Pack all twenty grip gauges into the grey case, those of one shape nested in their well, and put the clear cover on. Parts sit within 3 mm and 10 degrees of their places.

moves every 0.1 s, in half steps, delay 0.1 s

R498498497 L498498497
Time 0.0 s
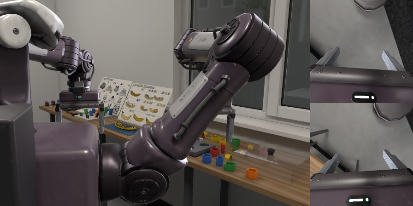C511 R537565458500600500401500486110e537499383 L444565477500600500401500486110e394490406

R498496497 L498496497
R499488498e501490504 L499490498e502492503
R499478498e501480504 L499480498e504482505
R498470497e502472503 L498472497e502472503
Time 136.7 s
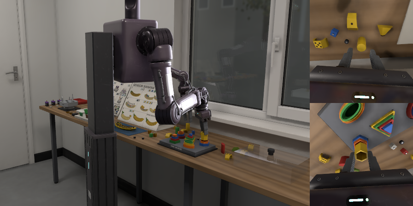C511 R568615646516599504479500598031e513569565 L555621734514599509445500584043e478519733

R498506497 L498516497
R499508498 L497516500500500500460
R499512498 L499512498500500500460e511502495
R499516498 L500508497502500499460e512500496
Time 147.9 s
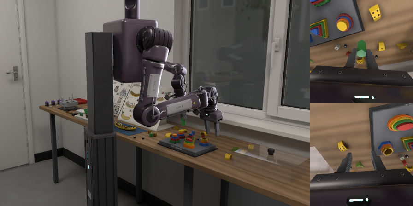C511 R576609618518597514440499580048e491569562 L545607693517598506467500594023e479517734

R590494440503508493500 L536498417500506500500e570516457
R590494440502508496500 L538498419500506500500e568514451
R592496439502510496500 L536498417500504500500e564512449
R592496439503510493500 L535498418500504500500
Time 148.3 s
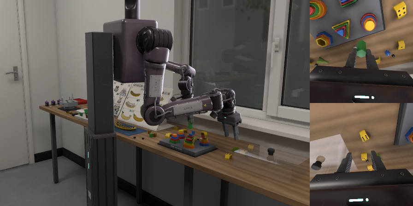C511 R593608606521597515444500583048e499570572 L552607677517598505471500596023e494520724

R590494437503508493500 L536498420500506500500
R589494438501508494500 L536500420499506498500
R587494440501508494500 L533502422499506498500
R579496445501508494500 L526506434
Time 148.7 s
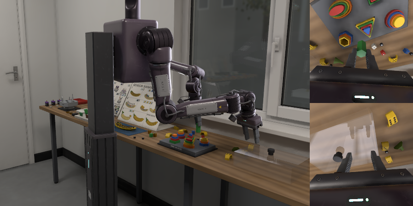C511 R616608591526595516450499586048e514568575 L562607657517598504475500597023e507523711

R566498455503508493500 L520510449500504500500
R544502468501506494500 L512512469500504500500
R524504482500504497500 L505510486499504498500
R508502494 L499506498
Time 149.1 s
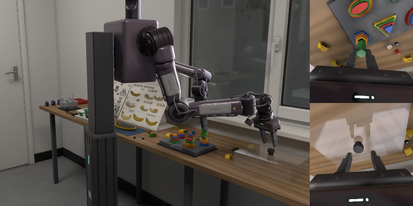C511 R631609581530594516454499589048e525566573 L567609645517599504478500598023e513525700

R502498499499502498500
L497498500
R496498501
hold
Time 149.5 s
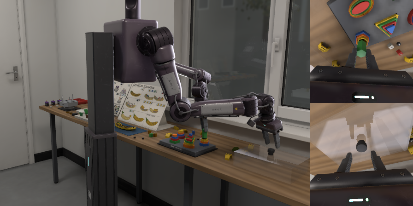C511 R633609580531594515456500590048e527565572 L567610645517598503479500598023e513525700

hold
R497502502 L496500505
R497508502 L497504507502502499500
R496516501 L496506505
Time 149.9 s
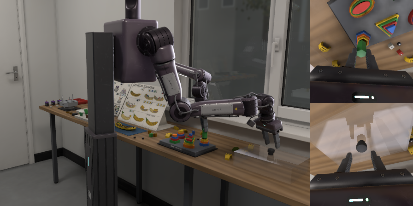C511 R633609580531594515456500590048e526566572 L568611645517598503479500598023e513525700

R496522501 L497506502500500500500
R496524501 L498506501e503496498
R496522501502500499460 L498506501
R496516501500500500460 L497512502
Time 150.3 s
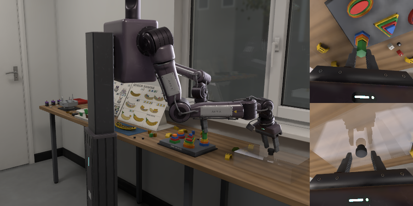C511 R632614581530594515456500590048e526566570 L568612645517598504480500598023e513525700

R496512501500500500460 L496520501
L497522500
R497500500499500498462 L497522500
L497524502
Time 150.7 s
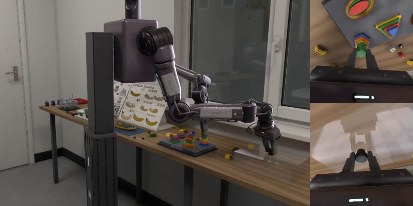C511 R632618580530594516456499590029e525566570 L568616645517598504480500598023e513527700

L497522502500500500510
L498514501
L497506500
L497502500
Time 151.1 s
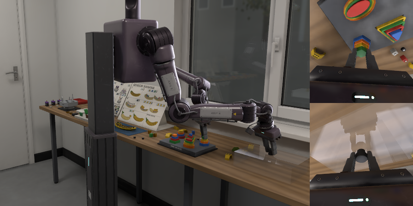C511 R632618580531594516456500590029e525566570 L568621645517598504480500598023e512529698

hold
R498496501
hold
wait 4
R498494504 L497498502
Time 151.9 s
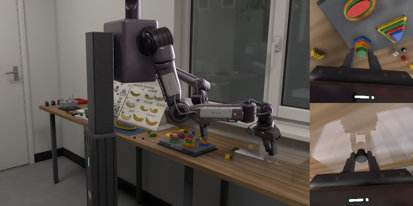C511 R632618580531594515456500590029e525566569 L568622645517598504480500598033e512529698

hold
R497494502 L497500502
hold
hold
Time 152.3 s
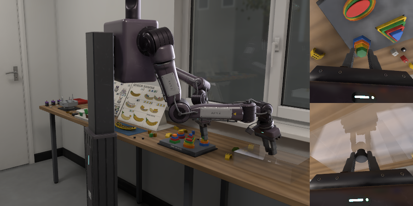C511 R632618581531594515456500590029e525566569 L568622646517598504480500598033e512529699

R496480501 L497484502
R496462501 L495472506
R494436505 L482468526500496500500
R487414512 L463474549500492500500e476486549
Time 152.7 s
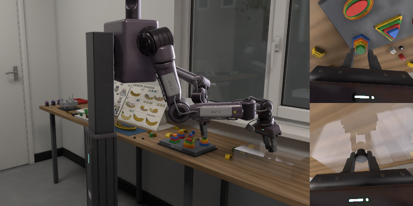C511 R632613581531594515456500590029e525566570 L567618647517598504479500598033e512528700

R463418531 L450484571500488500500e461488565
R440438550 L444492583500486500500e447492570
R424466562 L439498586500484500500e438492572
R420484567 L439500586500482500500e435490564
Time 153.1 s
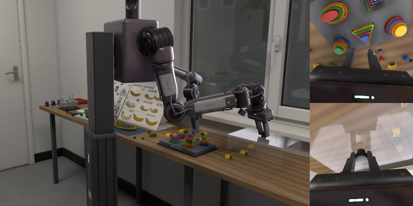C511 R623598589531594515456501590029e520567575 L556615663517598506470500595033e503526713

R419494568 L442502587500484500500e430488560
R419496568 L443500585500484500500e427486555
R419498568 L440500585500484500500e425482549
R419496568 L440500585500484500500e423480543
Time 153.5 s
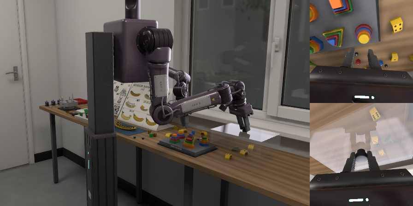C511 R605597604531594515456501590029e506569572 L543615682516598508458500591033e487523727

R419496568 L442502587500482500500e419478538
R420498567 L442502587500482500500e420474533
R420498567503500500500 L440500585500484500500
R418498567 L444500583500484500500
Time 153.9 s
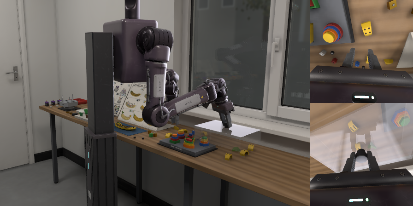C511 R588597619531594515456501590029e500570561 L530616701515598509446500584033e468518736

R418496567 L449500573500484500500
R419498566 L457500560500484500500
R420498567 L470500541501488502500
R420498567 L482498526501492502500
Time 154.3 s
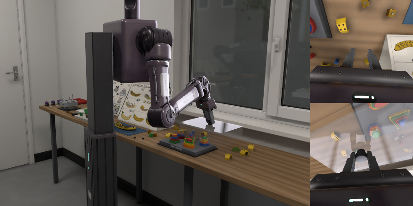C511 R570597634531594515457500590029e506569551 L520616716514598511437500577033e453512739

R419498566 L493498510
R421498565
R429500556500500500500
R441500548
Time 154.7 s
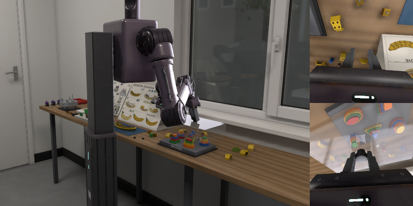C511 R553597649531594515457500590029e518567553 L519616719513599511435500576033e450512740

R457504533
R476504518
R491502504
R497498500
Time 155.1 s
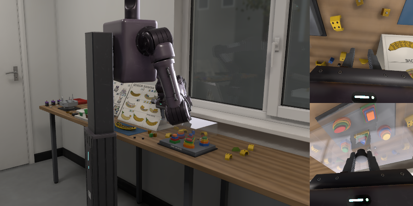C511 R545598655531594515457500590029e523567558 L519616719513599511435500576033e450512740

hold
hold
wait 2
R499496496
R499498496 L499498496
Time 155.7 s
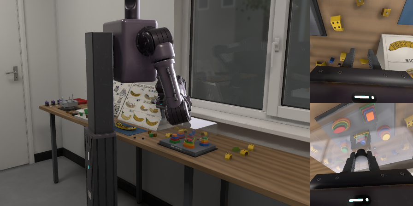C511 R545598655531594515457500590029e523567559 L519616719513599511435500576033e450512740

hold
hold
hold
R499508496
R499520496
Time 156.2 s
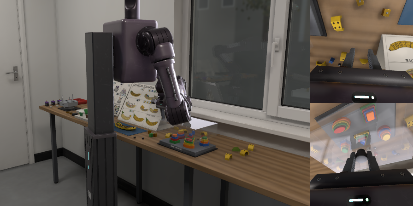C511 R546599655531594515457500590029e523567559 L519616718513598511435500576033e450512740

R498526494
R499524496
R499524496
R499524496501500502500
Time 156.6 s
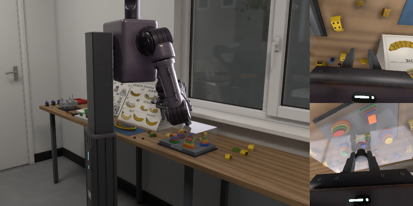C511 R546604655531594515457500590029e524566557 L519616718513599511435500576033e450512740

R499524496
R499522496
R499514496
R499506496
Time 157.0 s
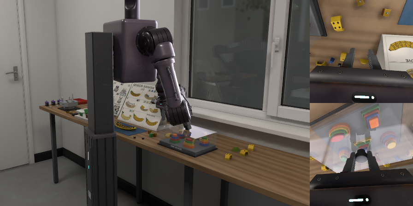C511 R546611654530594515457499590029e524566556 L519616718513598511435500576033e450512740

R498504497
R498504497
R499510498
R499518498500500500518
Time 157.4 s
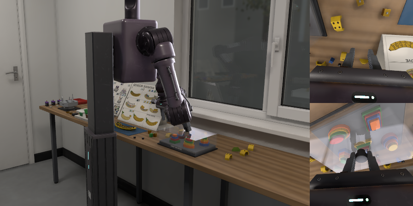C511 R546613654531594515457500590029e524566555 L519616718513599511435500576033e450512740

R499514498
R500506497
hold
hold
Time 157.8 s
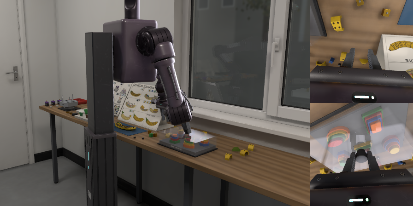C511 R546616654531594515457500590033e524566556 L519616718513598511435500576033e450512740

R498500497
hold
hold
hold
R499482498
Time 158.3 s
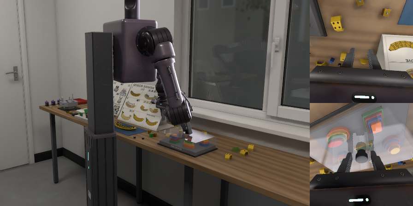C511 R546616654531594515457500590047e524566555 L519616718513598511435500576033e450512740

R501466494
R504458482500502500500
R511458465500504500500
R524468434500510500500
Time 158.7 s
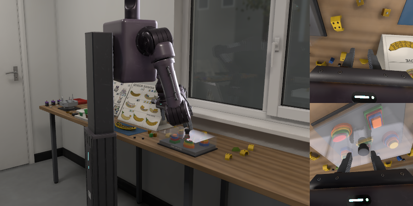C511 R547609652531594515458499591047e523566554 L519616719513599511435500576033e450512740

R534484407500514500500
R538494396500518500500
R537498394499520498500
R538498396499520498500 L499498498
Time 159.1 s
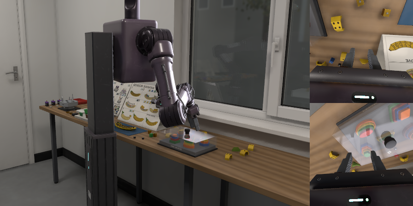C511 R554606632532594511468499595047e517564540 L519616718513598511435500576033e450512740

R538498399500520500500
R534498407500520500500
R529498420499518498500
R521500443499514498500
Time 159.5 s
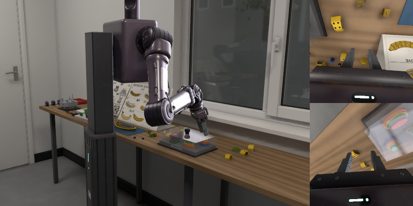C511 R562605611533594507482499598047e503560528 L519616718513598511435500576033e450512740

R513500463500510500500
hold
R501500494
hold
